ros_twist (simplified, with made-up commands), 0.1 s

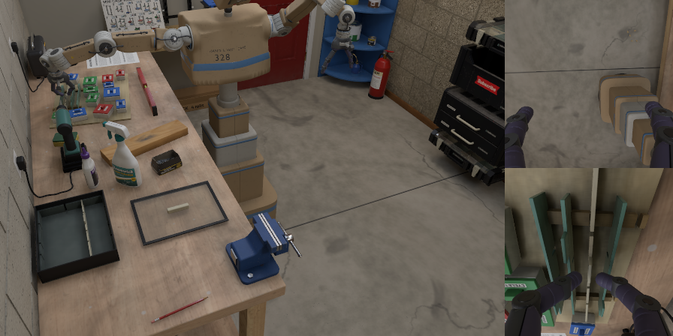R -158 -794 945, -37 6 -93, -15 -99 0, 15, tips 0 -16 146, 0 16 147. L 439 356 1148, 0 0 -100, 0 -100 0, 126, tips 0 75 146, 0 -74 147. Base. Camera 1857 -708 1965, -70 33 -63, 40 91 2

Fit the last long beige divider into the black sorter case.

right_twist: {linear: {x: -0.003, y: -0.001, z: -0.027}, angular: {x: 0.00, y: 0.00, z: 0.00}}
right_gripper: {position: 0.015}
right_thumb: {thumb_x: 0.000, thumb_y: 0.000, thumb_z: 0.000}
right_index: {index_x: 0.000, index_y: 0.000, index_z: 0.000}
left_twist: {linear: {x: 0.000, y: 0.000, z: 0.000}, angular: {x: 0.00, y: 0.00, z: 0.00}}
left_gripper: {position: 0.126}
left_thumb: {thumb_x: 0.000, thumb_y: 0.000, thumb_z: 0.000}
left_index: {index_x: 0.000, index_y: 0.000, index_z: 0.000}
cmd_vel: {linear: {x: 0.000, y: 0.000}, angular: {z: 0.00}}
